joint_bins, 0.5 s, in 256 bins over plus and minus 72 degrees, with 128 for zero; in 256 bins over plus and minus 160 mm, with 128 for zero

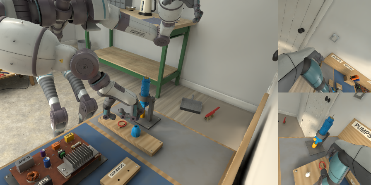R joints 137 43 -111 104 86 -39 14, 774 -61 43, 0 0 -100, 64 77 0, 27, tips 24 25 133, 25 92 135, 9 54 93. L joints 76 61 2 126 77 -81 104, 667 300 401, 36 -84 -40, -83 -48 27, 119, tips 21 14 152, 30 -130 154, 6 -130 154. Torso joints 289. Camera 1217 -395 488, -64 58 -50, 64 77 8

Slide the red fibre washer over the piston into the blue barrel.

126 127 126 127 124 130 131 56 128 129 128 128 128 128 128 128 128 128 128 128 128 128 128 128 255 128 128 128 128 128 128 128 128 128 128
